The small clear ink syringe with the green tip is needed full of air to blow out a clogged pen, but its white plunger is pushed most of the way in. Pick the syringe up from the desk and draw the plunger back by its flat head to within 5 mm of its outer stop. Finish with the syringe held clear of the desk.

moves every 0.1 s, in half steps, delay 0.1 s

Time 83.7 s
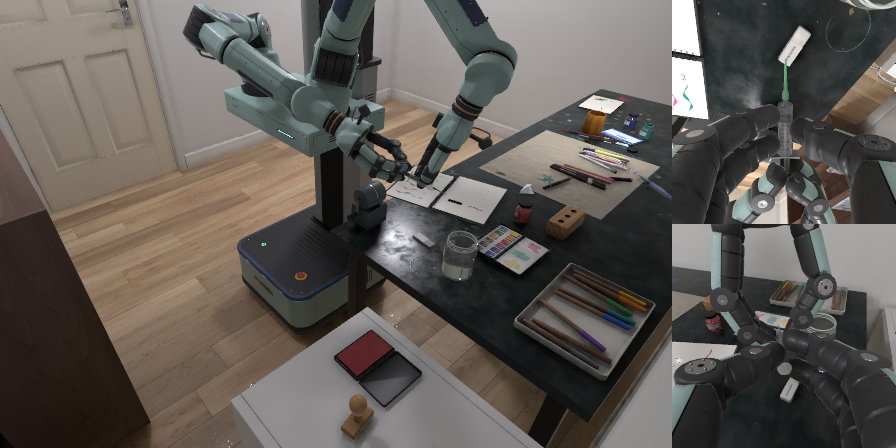C536 R538625476581540457450508414000t500490676i515508676m485514678e415564555 L551629471466593512467500406007t500516677i515488678m485485678e525508511

hold
Rt500503499
hold
Ri500499499 Lt500497499i500503499m500502500
Rm500496499 Lt500499500i500501500m500500501
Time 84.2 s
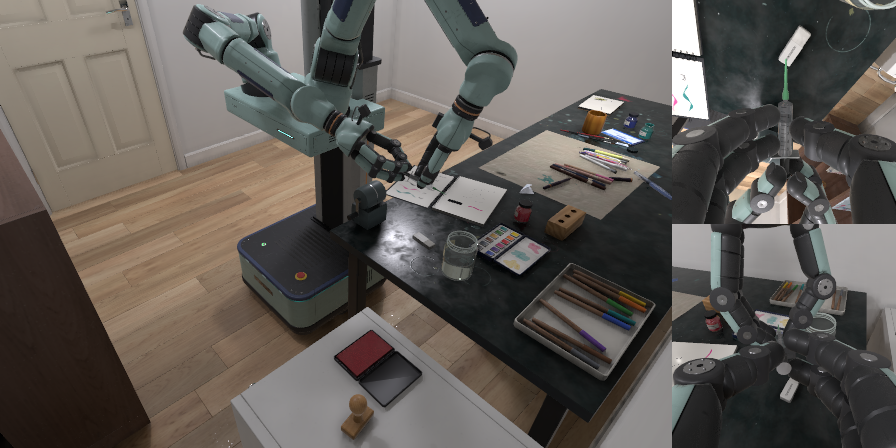C536 R538625476581540456450508414000t500489676i515509677m485513678e415564555 L551629471466593512467500406007t500516677i515488678m485485678e525508511

Lt500501500i500499500m500499500
hold
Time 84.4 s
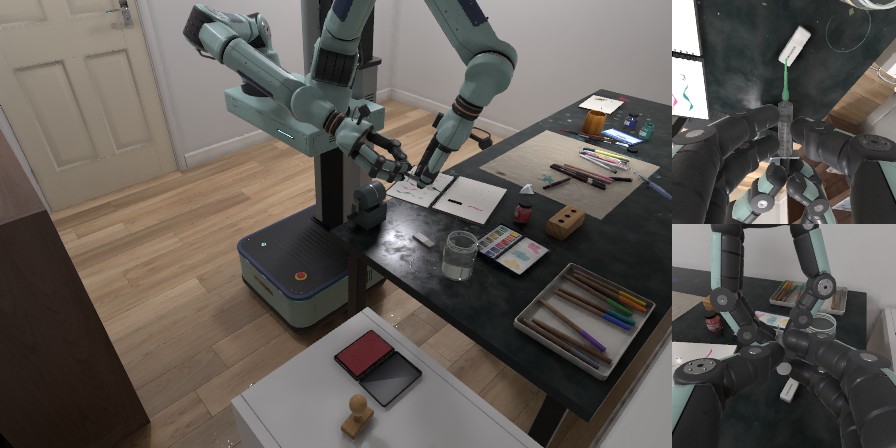C536 R538625476581540456450508414000t500489676i515508677m485513678e415564555 L551629471466593512467500406008t500517677i515487678m485485678e525508511

Rt500503499 Lt500501499i500499499m500498499
Lt500502500i500498500
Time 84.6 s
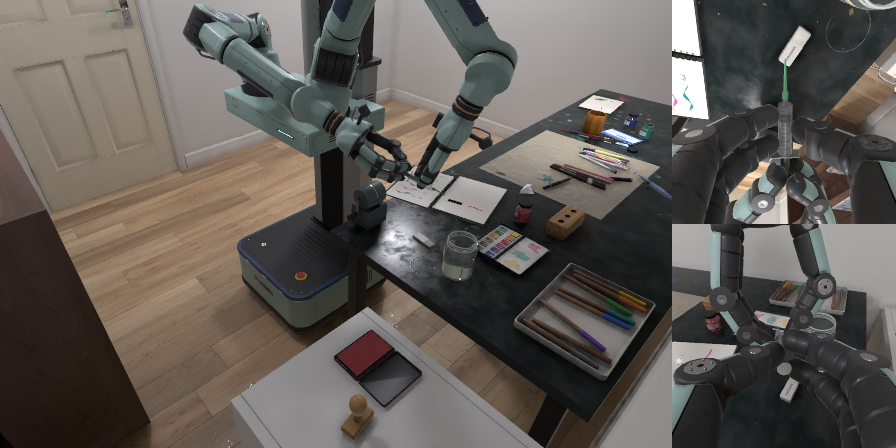C536 R538625476581540456450508414000t500490676i515507676m485513678e415564555 L551629471466593512467500406010t500518677i515487678m485485678e525508511

Rt500502500i500501501m500497499 Lt500505500i500495500m500495500
Lt500504500i500494500
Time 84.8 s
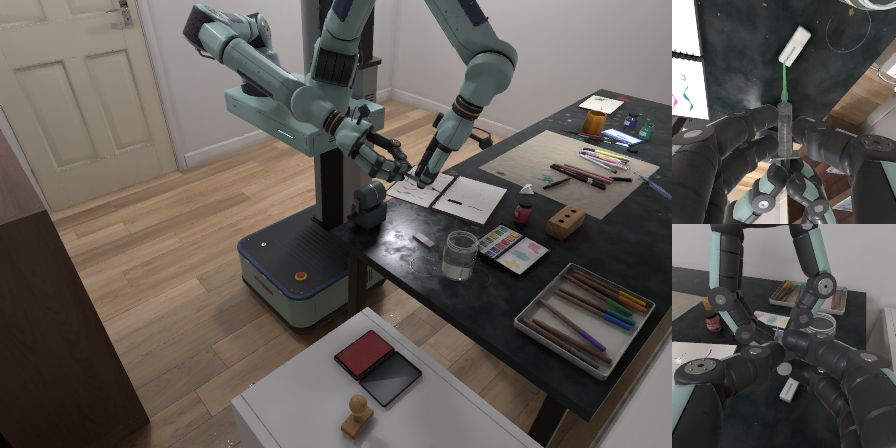C536 R538625476581540456450508414000t500490676i515507676m485513678e415564555 L551629471466593512467500406011t500518677i515486678m485484678e525508511

Li500495500m500497500
Rm500496499 Lm500499500
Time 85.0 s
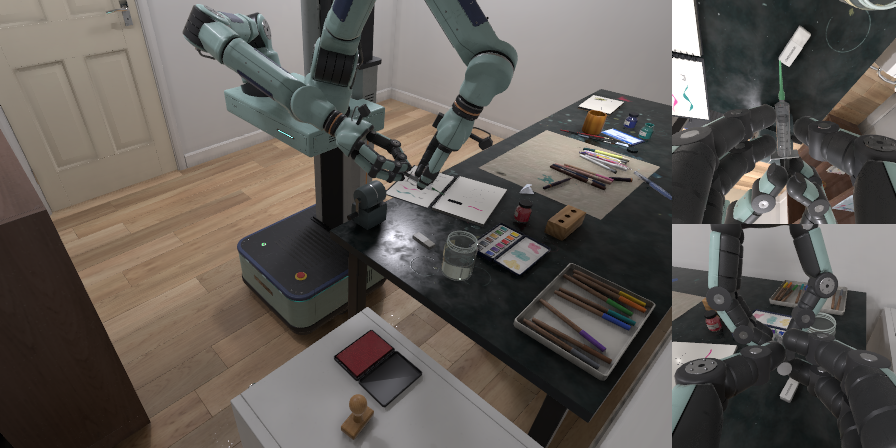C536 R538625476581540456450508414000t500490676i515508677m485513678e415564555 L551629471466593512467500406017t500521677i515483678m485481678e525508511

L500500500500502500500
L500504500497506501500
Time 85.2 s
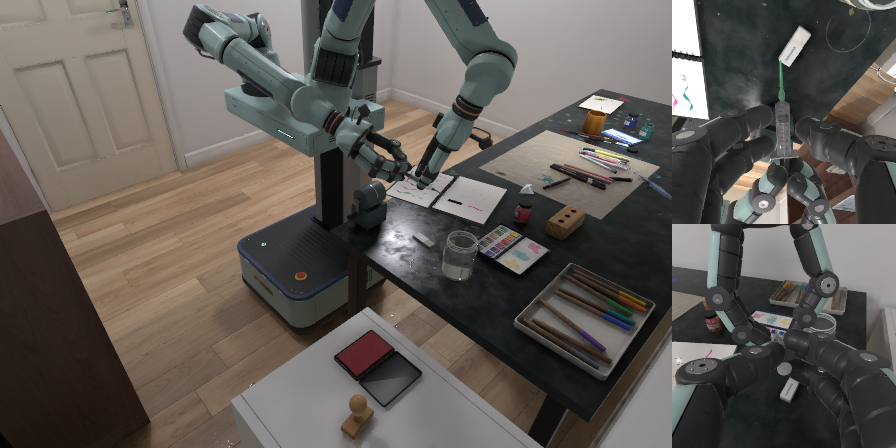C536 R538625476581540456450508414000t500490677i515509677m485513678e415564555 L551629471466593512467500406019t500522677i515480678m485480678e525508511

L497504501497510501500
L497504501497510501500
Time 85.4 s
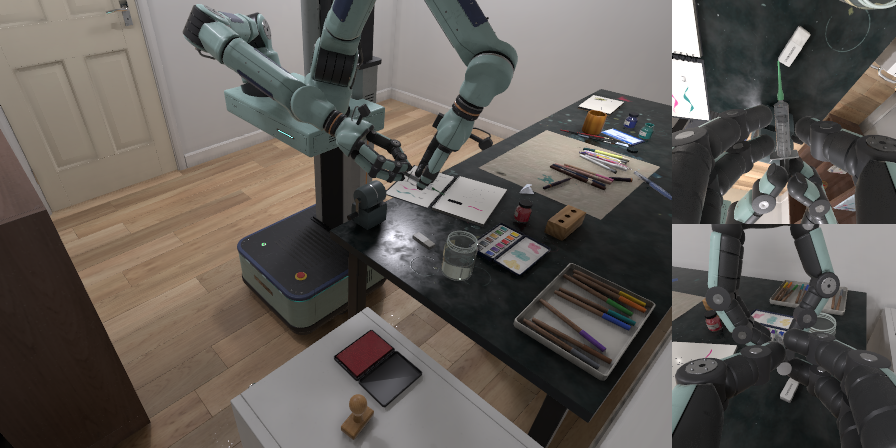C536 R538625476581540457450508414000t500490677i515509677m485513678e415564555 L551629471467593512466500406020t500522677i515480678m485480678e525509511

L497502501497506501500t500499500
hold
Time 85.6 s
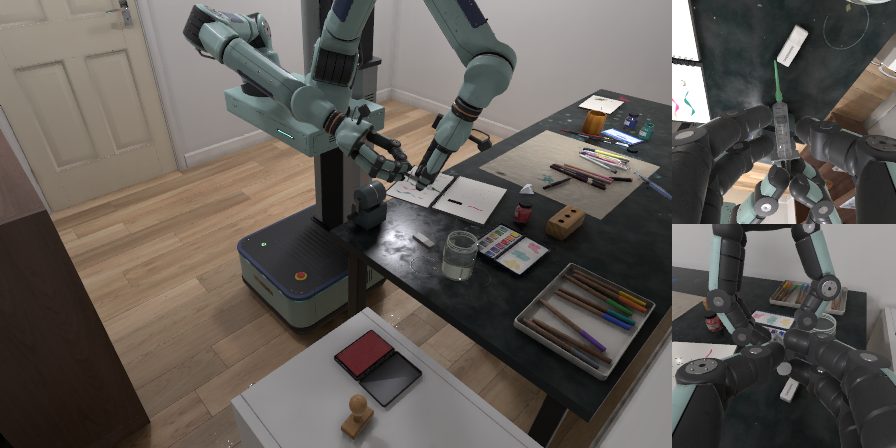C536 R538625476581540457450508414000t500490677i515509677m485513678e415564555 L551630471467594512461498408020t500522677i515480678m485480678e525509510

hold
hold
